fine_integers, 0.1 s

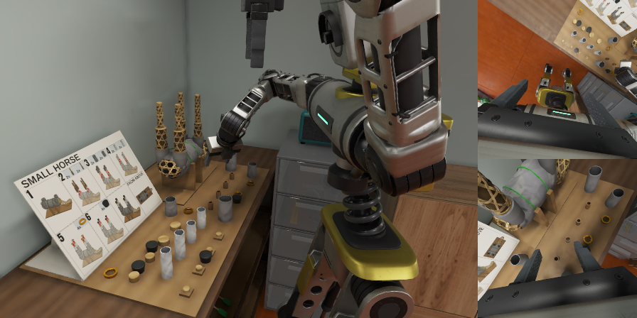R 343 -374 183, 23 -52 -82, -92 -39 -1, 63. L 274 56 582, 0 0 -100, 0 -100 0, 110. Base. Camera 333 674 648, -6 -92 -40, -100 5 3
34256,-37388,18343,22690,-15101,7172,6340,27378,5590,58168,31410,4,1,11000,0,0,0

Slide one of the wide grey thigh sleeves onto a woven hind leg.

32849,-33318,15373,22890,-14425,7579,6340,27381,5578,58190,31401,7,-1,11000,0,0,1
